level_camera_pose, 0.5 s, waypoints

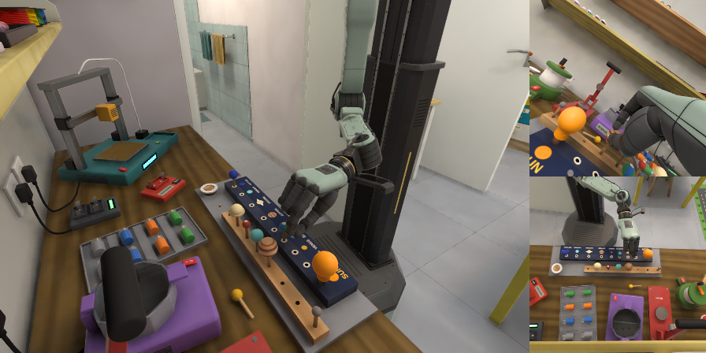R 53 400 457, -52 75 -41, -59 -66 -46, 0, tips 20 42 148, 22 69 149, 8 52 88, -13 49 78. Camera 520, -1 51 86, 100 2 0
R513600364448575459441434454000t500500500i500500500m500500500r500500500

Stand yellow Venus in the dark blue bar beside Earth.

R513599364450577460439436454007t500493501i499508501
